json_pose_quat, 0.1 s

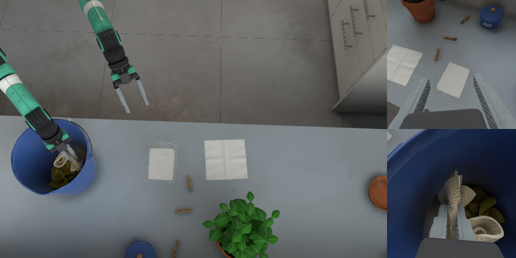R 240 -266 201, 31 -10 -94, -30 -95 0, 10. L 362 3 352, 61 -33 -72, -48 -88 -1, 60. Base. Camera 821 -314 1491, -20 30 -93, 82 58 1
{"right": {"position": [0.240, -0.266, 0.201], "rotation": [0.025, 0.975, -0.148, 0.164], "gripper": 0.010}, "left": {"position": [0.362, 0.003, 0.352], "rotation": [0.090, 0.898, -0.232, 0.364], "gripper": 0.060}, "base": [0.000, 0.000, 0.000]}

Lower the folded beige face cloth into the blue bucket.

{"right": {"position": [0.240, -0.266, 0.199], "rotation": [0.024, 0.975, -0.146, 0.163], "gripper": 0.006}, "left": {"position": [0.362, 0.003, 0.351]}}
